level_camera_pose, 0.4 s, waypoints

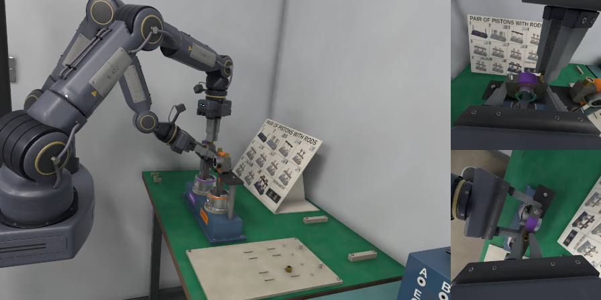R -20 236 1036, 0 100 1, 65 0 76, 12. L -35 289 1061, 85 42 33, 36 0 -93, 74. Base. Camera 484, 3 25 97, 100 -10 0
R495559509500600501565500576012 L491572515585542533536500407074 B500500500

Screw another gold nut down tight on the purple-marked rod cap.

R495559509500600500596500526027 L491572515585542533536500407064
